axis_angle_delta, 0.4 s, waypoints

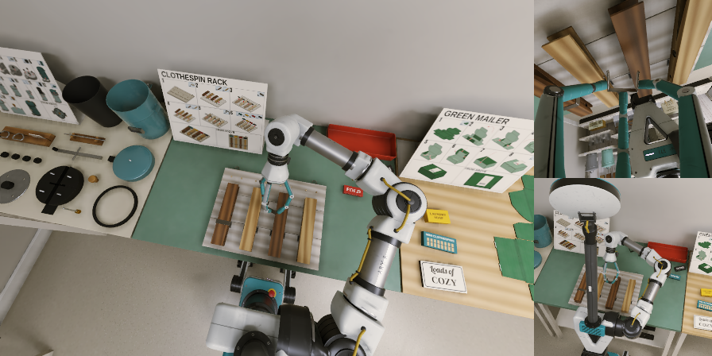R 426 27 933, -57 1 -82, -64 -63 44, 34, tips 0 -34 199, 29 16 199, 2 -1 196. Base. Camera 282 5 1634, 35 7 -93, 18 -98 0

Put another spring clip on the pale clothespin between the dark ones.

position: -7.1 5.6 -1.2; rotation: 0.60 0.39 0.70 25.3; gripper: 1.9; thumb: 0.0 1.0 -0.2; index: -1.2 -1.4 -0.4; middle: 0.4 -0.2 -0.2
base: 0.0 0.0 0.0
